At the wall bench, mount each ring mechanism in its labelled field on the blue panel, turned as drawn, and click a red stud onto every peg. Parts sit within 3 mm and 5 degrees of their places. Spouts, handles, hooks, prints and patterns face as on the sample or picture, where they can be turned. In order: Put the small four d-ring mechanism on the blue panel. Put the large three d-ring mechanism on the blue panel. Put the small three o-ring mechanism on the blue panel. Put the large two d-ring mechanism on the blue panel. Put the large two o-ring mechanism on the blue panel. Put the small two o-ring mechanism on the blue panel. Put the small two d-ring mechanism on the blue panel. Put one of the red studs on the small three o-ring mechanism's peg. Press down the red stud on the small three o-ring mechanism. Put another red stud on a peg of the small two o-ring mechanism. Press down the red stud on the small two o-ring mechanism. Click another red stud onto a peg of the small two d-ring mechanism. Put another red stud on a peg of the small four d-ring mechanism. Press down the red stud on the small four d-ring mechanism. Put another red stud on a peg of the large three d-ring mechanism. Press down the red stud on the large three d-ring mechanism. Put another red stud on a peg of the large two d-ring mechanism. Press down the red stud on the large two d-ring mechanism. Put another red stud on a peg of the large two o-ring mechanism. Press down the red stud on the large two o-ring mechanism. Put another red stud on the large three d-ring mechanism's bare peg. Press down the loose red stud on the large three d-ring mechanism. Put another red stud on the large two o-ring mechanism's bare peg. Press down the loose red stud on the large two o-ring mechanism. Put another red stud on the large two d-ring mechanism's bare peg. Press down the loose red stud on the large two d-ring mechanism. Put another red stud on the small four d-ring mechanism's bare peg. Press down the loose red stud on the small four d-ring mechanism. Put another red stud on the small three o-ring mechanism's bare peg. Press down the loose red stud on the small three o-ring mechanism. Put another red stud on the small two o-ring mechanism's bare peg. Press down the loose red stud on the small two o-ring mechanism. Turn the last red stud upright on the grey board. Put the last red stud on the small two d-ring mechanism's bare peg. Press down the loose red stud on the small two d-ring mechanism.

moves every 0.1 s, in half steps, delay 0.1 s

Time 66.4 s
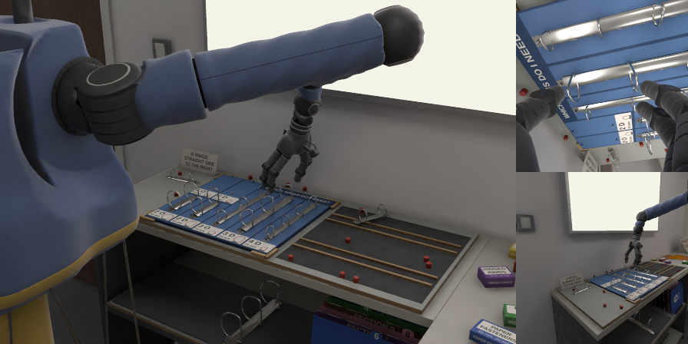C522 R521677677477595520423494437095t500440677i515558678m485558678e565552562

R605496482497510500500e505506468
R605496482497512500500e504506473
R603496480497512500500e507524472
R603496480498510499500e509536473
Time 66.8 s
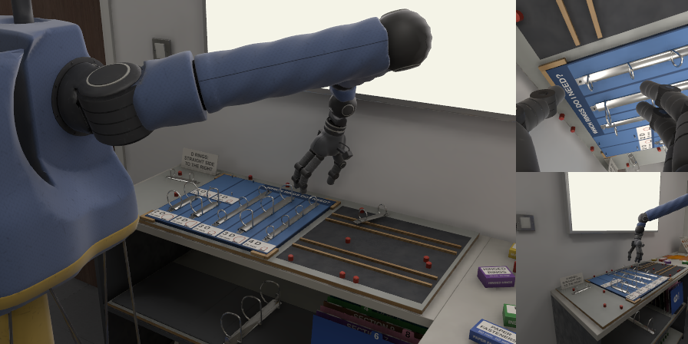C522 R545677673477595520418492444095t500440677i515558678m485558678e567553554

R606500480497510500500
R603502480497512500500
R596506483498512499500
R579516484498508499500
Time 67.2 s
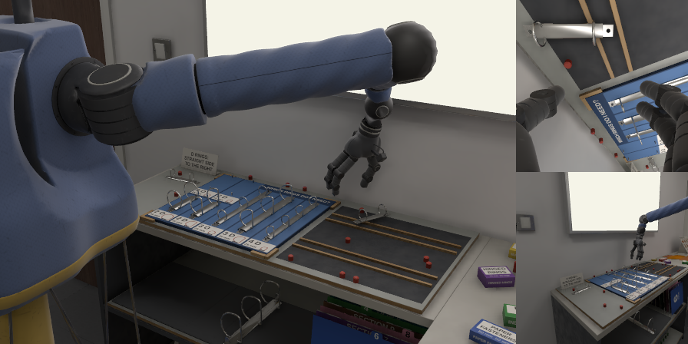C522 R569677669477595520414490451095t500440677i515558678m485558678e568558549

R561524488498506499500e501514518
R536528493498506499500e501514518
R514524498
R501514498
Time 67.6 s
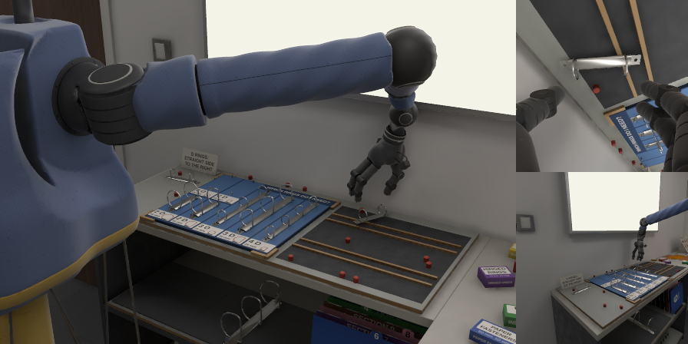C522 R584683666478595520411488456095t500440677i515558678m485558678e568561550

hold
hold
hold
hold
